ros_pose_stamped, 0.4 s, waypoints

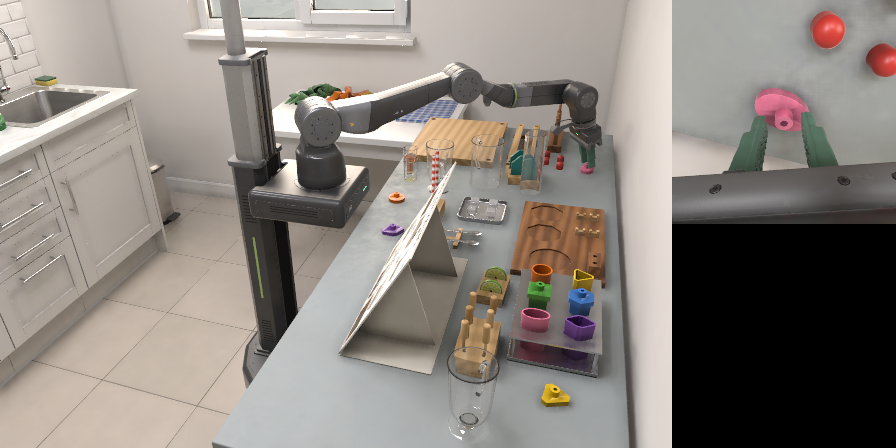R 801 414 883, 22 13 -97, -49 87 0, 31. Base. Camera 693 -1446 1685, -33 80 -50, 94 35 -6
pose: {position: {x: 0.8009, y: 0.4145, z: 0.8832}, orientation: {x: -0.250, y: 0.959, z: 0.034, w: 0.125}}
gripper: {position: 0.0313}
base: {forward: 0.0000, left: 0.0000, turn_left: 0.000}

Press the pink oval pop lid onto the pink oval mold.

pose: {position: {x: 0.8004, y: 0.4145, z: 0.8766}, orientation: {x: -0.250, y: 0.959, z: 0.034, w: 0.126}}
gripper: {position: 0.0003}
base: {forward: 0.0000, left: 0.0001, turn_left: 0.000}
